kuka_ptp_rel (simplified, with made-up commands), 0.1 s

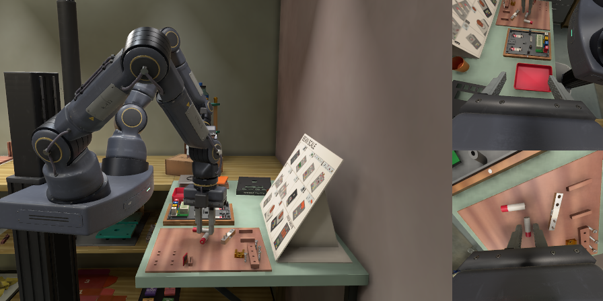R joints 2 51 21 113 -62 42 -19, 403 -92 32, 0 0 -100, 100 -7 0, 23. L joints 29 16 -25 118 31 66 -151, 296 317 159, 14 -69 -71, -98 -20 0, 90. Torso joints 569. Base. Camera 616 -1023 443, -16 97 -19, 99 17 1

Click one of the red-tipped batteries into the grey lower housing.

R: PTP_REL {A1 -0.06, A2 0.65, A3 -0.56, A4 -0.11, A5 -0.69, A6 -0.61, A7 0.43}
